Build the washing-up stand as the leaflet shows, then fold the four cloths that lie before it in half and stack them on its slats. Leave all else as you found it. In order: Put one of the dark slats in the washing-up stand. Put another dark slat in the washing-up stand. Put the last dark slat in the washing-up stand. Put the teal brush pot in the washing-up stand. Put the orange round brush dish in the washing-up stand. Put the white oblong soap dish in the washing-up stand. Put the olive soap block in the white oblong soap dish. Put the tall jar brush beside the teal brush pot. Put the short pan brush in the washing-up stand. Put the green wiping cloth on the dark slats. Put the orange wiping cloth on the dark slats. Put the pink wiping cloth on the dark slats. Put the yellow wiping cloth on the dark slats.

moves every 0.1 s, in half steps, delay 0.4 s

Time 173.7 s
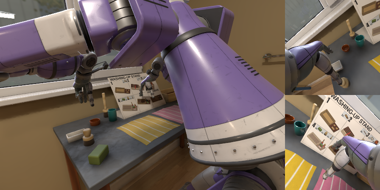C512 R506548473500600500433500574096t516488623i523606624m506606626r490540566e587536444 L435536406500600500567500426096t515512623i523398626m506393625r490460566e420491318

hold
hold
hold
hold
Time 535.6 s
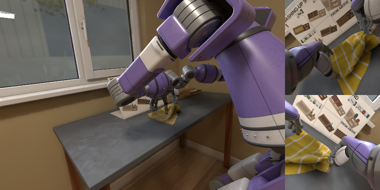C512 R551563478499600501435499576000t516535624i521546624m505546624r487547621e643523462 L524567448500600501561501421077t515499625i521408625m504408626r487407621e483521376

hold
hold
L500504500t500496500i500504500m500504500r500504500
L500506503500502500500t500493500m500502499
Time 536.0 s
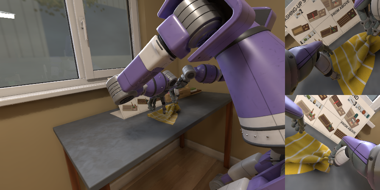C512 R551563478499600501435499576000t516535624i521546624m505546624r487547621e643523462 L521568450500600501561501421077t515499625i521408625m504408626r487407621e482520377

L500510503t500499500i500501500r500502500
L499514504501504501500t500497500i500502500m500501500r500501500
L500522506501504501500t501487500i500508500m500505500r500501500
L499524507500506500500t500498500i500501500m500501500
L499522507500506500500t500503500m500501500
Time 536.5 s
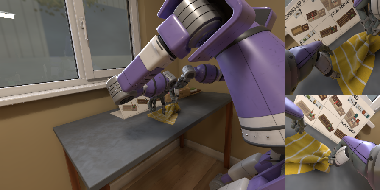C512 R551563478499600501435498576000t516535624i521546624m505546624r487547621e643523462 L521568451500600501560501420069t515494625i521411625m504410625r487410621e482520377

L499518504m500499500
L500510503500502500500
L500508503
L499510501
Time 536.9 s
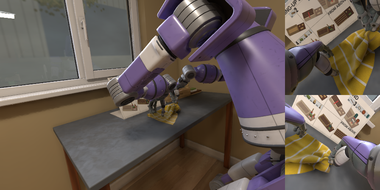C512 R551563478499600501435499576000t516535624i521546624m505546624r487547621e643523462 L521573452500600501557501418061t515489625i521414626m504412625r487411621e483521376

L500512500
L500512500
L500510500
L500506500
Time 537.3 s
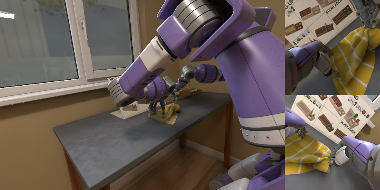C512 R551563478499600501435499576000t516535624i521546624m505546624r487547621e643523462 L521575453499600501556501417067t515494625i521412625m504412625r487411621e483522376

L500504500
hold
hold
Lt500496500i500505500m500505500r500505500
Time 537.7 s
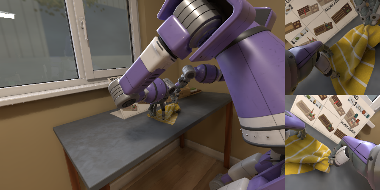C512 R551563478499600501435499576000t516535624i521546624m505546624r487547621e643523462 L521578453499600501556501417067t515494625i521412625m504412625r487411621e484523376

hold
Li500505500m500505500r500505500
Lt500496500i500505500m500505500r500505500
Li500505500m500505500r500505500
Lt500496500i500505500m500505500r500505500
Lt500495500i500505500m500505500r500505500
Li500505500m500505500r500505500
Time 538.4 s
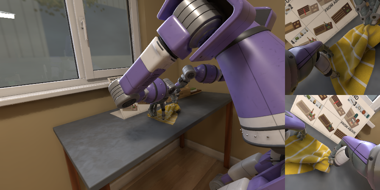C512 R551563478499600501435499576000t516535624i521546624m505546624r487547621e643523462 L521578453499600501556501417062t515493625i521417625m504416625r487416621e484523376

Lt500495500i500505500m500505500r500505500
Lt500495500i500506500m500505500r500505500
Lt500495500i500506500m500505500r500505500
Lt501494500i500506500m500505500r500505500
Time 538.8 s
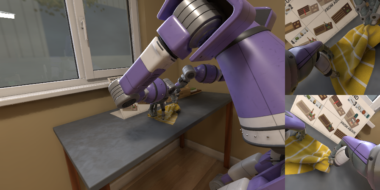C512 R551563478499600501435499576000t516535624i521546624m505546624r487547621e643523462 L521578453499600501556501417056t515492624i521422626m504420625r487422621e484523376

Lt501494500i500507500m500505500r500505500
L500504497t500494500i500508499m500505500r500505500
Lt500494500i500508499m500505500r500505500
Lt500494500i500508499m500505500r500505500
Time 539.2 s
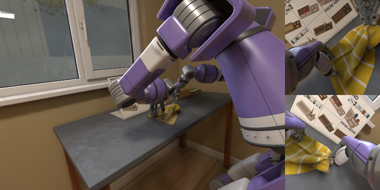C512 R551563478499600501435498576000t516535624i521546624m505546624r487547621e643523462 L521578453499600501556501417048t514489624i521427626m504426625r487429621e484523376

Lt500493500i500505500m500505500r500505500
Lt500493500i500505500m500505500r500505500
L497504500501500501500t500492500i500505500m500505500r500505500
Lt500497500i500505500m500505500r500505500
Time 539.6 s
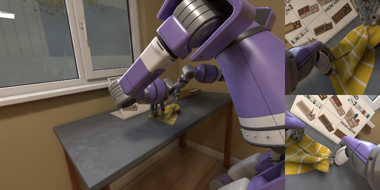C512 R551563478499600501435498576000t516535624i521546624m505546624r487547621e643523462 L521578453500600501556501417036t515484625i521434625m504432625r487435622e484523376

Lt500497499i500505500m500505500r500505500
Li500505500m500505500r500505500
Li500506500m500506500r500505500
Li500506500m500506500r500505500
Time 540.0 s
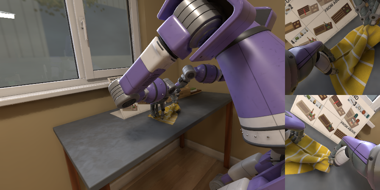C512 R551563478499600501435498576000t516535624i521546624m505546624r487547621e643523462 L522578452500600501556501417028t515482625i521440625m504438625r487441622e484523376

Li500506499m500506500r500505500
Lt500495500i500503499m500502499
Lt501485498i499507498m500504498
Lt502474494i498512495m500508496
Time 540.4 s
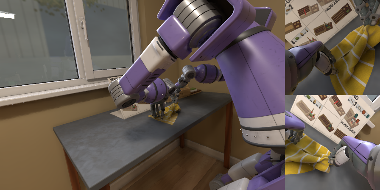C512 R551563478499600501435498576000t516535624i521546624m505546624r487547621e643523462 L521578453499600501556502417022t515482624i521446626m504444626r487448622e484523375

Lt500494500i500499500m500505500
Lt500499502i502497501m500503501
L500502500t500498502m500502501
Lt500494500
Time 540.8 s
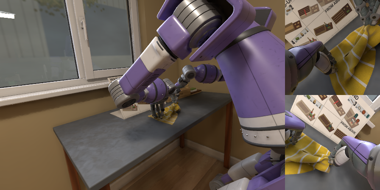C512 R551563478499600501435499576000t516535624i521546624m505546624r487547621e643523463 L521578453499600502556502417010t515475624i521454624m504448625r487453622e484523375

Lt500493500
Lt501492500
Lt501491499
Lt501491499
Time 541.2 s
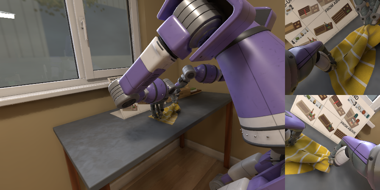C512 R551563478499600501435498576000t516535624i521546624m505546624r487547621e643523462 L521578453499600502556502417000t515467625i521456623m504453625r487453622e484523375

Lt502482494i499504498m501505497
Lt503472489i498510495m501508496
Lt505466484i498514493m501509495
Lt505469485
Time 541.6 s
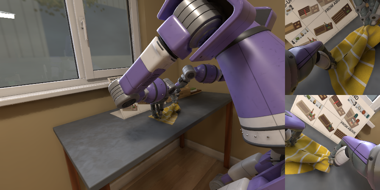C512 R551563478499600501435498576000t516535624i521546624m505546624r487547621e643523462 L521577453499600502556502417000t514465626i521455624m504452626r487453622e484523376

Li497512494
hold
Li498514493
hold
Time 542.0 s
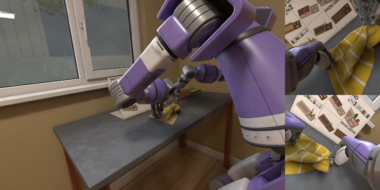C512 R551563478499600501435498576000t516535624i521546624m505546624r487547621e643523462 L522578453499600501556501417000t513460624i521456623m503456624r487453622e484523375

hold
L497500500t506472487
L497494500e496492504
L497486500
L500478500
L500474500
L500474500
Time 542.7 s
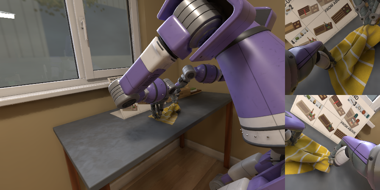C512 R551563478499600501435498576000t516535624i521546624m505546624r487547621e643523462 L521578452499600501556502417000t512459624i521455624m503455624r487453622e484523375

L500482500
L501488501
Lt503501500i500495501m501495501r500496500
hold
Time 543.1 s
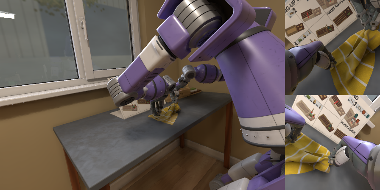C512 R551563478499600501435498576000t516535624i521546624m505546624r487547621e643523463 L521573452499600502556502417000t512458624i521455624m503455624r487453622e483521376

L500500500t503496499i500499500m501497500r500497500
Lt503486496i499506498m501501499
Lt502495499i500502500m501500500
Lt501497499i500501500
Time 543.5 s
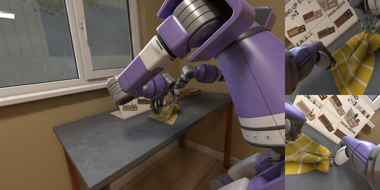C512 R551563478499600501435499576000t516535624i521546624m505546624r487547621e643523462 L521571453499600502556502417000t513459624i521452625m503453625r487451622e482520377

L500500497t501506500i501493501m499492501r499492501
L501502496500498500500t501520501i501477503m499478503r500482501
L502504491500494500500t501529501i500472501m499469501r500471500
L505502488500492500500t501524500i499474498m500478499r501480499
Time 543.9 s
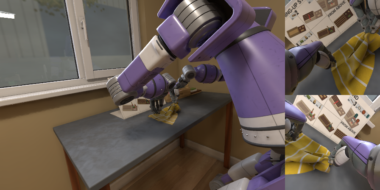C512 R551563478499600501435499576000t516535624i521546624m505546624r487547621e643523462 L521571453499600502556502417000t514458624i521449626m505450625r487449622e482520377

L504502490500494500500t500513499i499486496m500488498
L502502494r500494499
L501506499500498500500r500496500
L500510500
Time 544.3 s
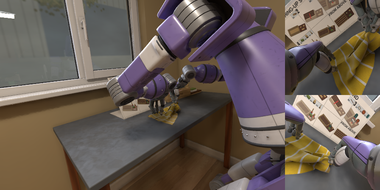C512 R551563478499600501435499576000t516535624i521546624m505546624r487547621e643523462 L522571451499600502558502419040t515481625i521428629m503425627r487426623e483521376

L500512500
L500512500
L500512500e500498503
L500512500
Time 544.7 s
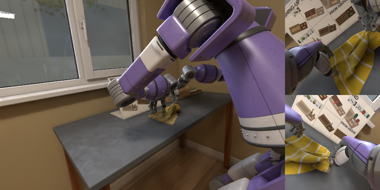C512 R551563478499600501435499576000t516535624i521546624m505546624r487547621e643523462 L522572450499600502560502420056t515488624i521418625m504418626r487418622e483522376

L500512500
L500514500
L500512500
L500508500
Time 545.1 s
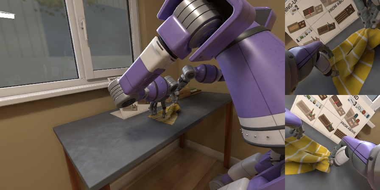C512 R551563478499600501435499576000t516535624i521546624m505546624r487547621e643523462 L522574450499600502560502420056t515489624i521418625m504418626r488417622e484523376

L499506499
L499506499
hold
hold
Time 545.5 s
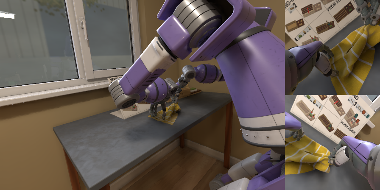C512 R551563478499600501435499576000t516535624i521546624m505546624r487547621e643523462 L522577450499600502560502420056t515489624i521418625m504418626r488417622e484523375

Lt500494500i500505500m500505500r500505500
hold
Li500505500m500505500r500505500
Li500505500m500506500r500505500
Lt500495500i500505500m500506500r500505500
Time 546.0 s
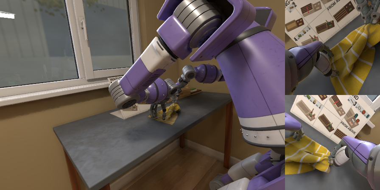C512 R551563478499600501435498576000t516535624i521546624m505546624r487547621e643523462 L522578450499600502560502420056t515489624i521418625m504418626r488417622e484524375

Li500505500m500506500r500505500
Lt500495500i500504500m500506500r500505500
L500504500t500494500i500504500m500506500r500505500
Li500504500m500506499r500505500
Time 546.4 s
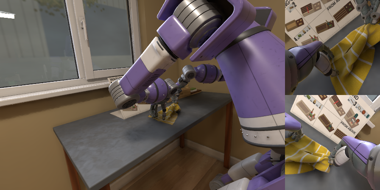C512 R551563478499600501435498576000t516535624i521546624m505546624r487547621e643523462 L522578450499600502560502420048t515487624i521425625m504424626r488424622e484524375

Lt500493500i500504500m500507499r500505500
Li500504500m501506499r500505500
Lt501493500i500504500m500505500r500505500
Lt501497499i500505500m500505500r500505500
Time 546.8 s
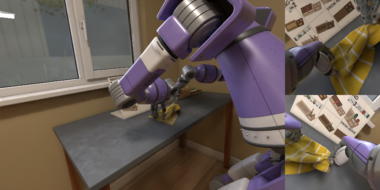C512 R551563478499600501435498576000t516535624i521546624m505546624r487547621e643523462 L522578450499600502560502420041t515486625i521431625m503430626r488431622e484524375

Li500505500m500505500r500505500
Li500505500m500505500r500506500
Li500505500m500505500r500506500
Lt500498500i500505500m500505500r500506500
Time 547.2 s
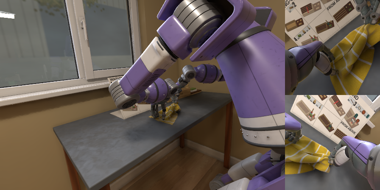C512 R551563478499600501435498576000t516535624i521546624m505546624r487547621e643523462 L522578450499600501560501420033t514484625i521436625m504437625r488437622e484524375

Li500506500m500506500r500506500
Li500506500m500504500r500506500
Li500506499m500501499r500506500
Li500507499
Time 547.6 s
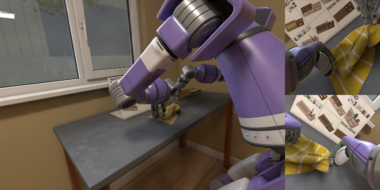C512 R551563478499600501435499576000t516535624i521546624m505546624r487547621e643523462 L522578450499600502560502420026t515483624i521441626m504441626r488444622e484524375

hold
Lt500495500r500500499
Lt500490499m500503499
Lt501486498i500505498m501504499
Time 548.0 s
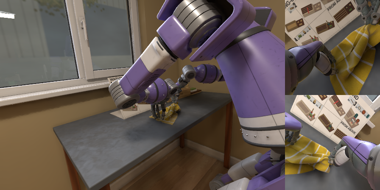C512 R551563478499600501435499576000t516535624i521546624m505546624r487547621e643523462 L522578450499600502560502420022t515482624i521448625m504443626r487452622e484524375

Lt501485498i500506498m501506499r500501500
Lt501489498
Lt500493499i499505498m500505499
Lt500492499m500506499
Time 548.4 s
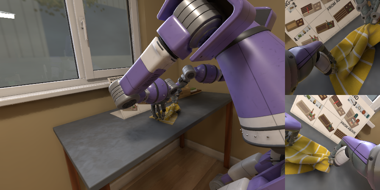C512 R551563478499600501435498576000t516535624i521546624m505546624r487547621e643523462 L522578450499600502560502420014t515477624i521452625m504444625r487452621e484524375

hold
Lt500491498m500506498
Lt500491498m500506498
Lt501484495i499509496m500507497
Lt502475491i498515493m501509496
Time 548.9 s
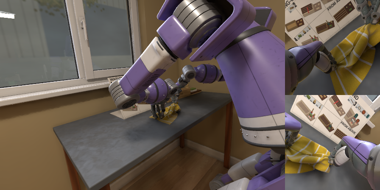C512 R551563478499600501435498576000t516535624i521546624m505546624r487547621e643523462 L522578450499600502560502420004t516469623i521454624m504447625r487453621e484524375

Lt502474490
Lt502474490m501507497
Lm500507497
Lt502474489
